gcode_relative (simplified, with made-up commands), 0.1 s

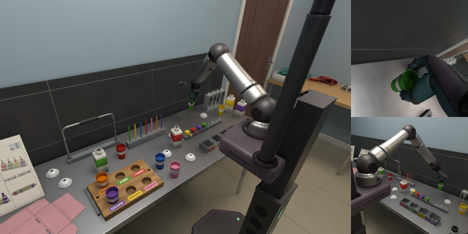R 691 -214 152, 0 0 -100, 71 -70 0, 45, tips 15 15 124, 24 75 125, 6 75 125, -10 40 59, -21 40 54. Base. Camera -256 783 828, 64 -57 -52, -64 -77 5

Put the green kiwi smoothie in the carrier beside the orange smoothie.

G91 G1 X-3.6 Y11.8 Z8.2 A0.0 B-0.1 C0.2 S30.2
